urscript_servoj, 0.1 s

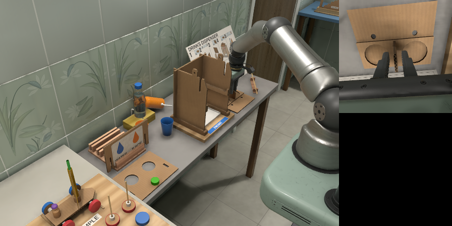R joints 38 73 0 56 0 51 -38, 575 -416 58, 0 0 -100, 1 100 0, 24. Torso joints 589. Base. Camera -73 820 881, 53 -62 -58, -76 -65 0
servoj([0.6614, 1.2667, -0.0002, 0.9796, 0.0008, 0.8980, -0.6558])
rq_move(200)
set_torso([0.589])
set_base([0.000, 0.000, 0.0000])

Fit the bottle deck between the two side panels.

servoj([0.6612, 1.2908, 0.0000, 0.9716, 0.0006, 0.8799, -0.6554])
set_base([0.000, 0.000, -0.0001])
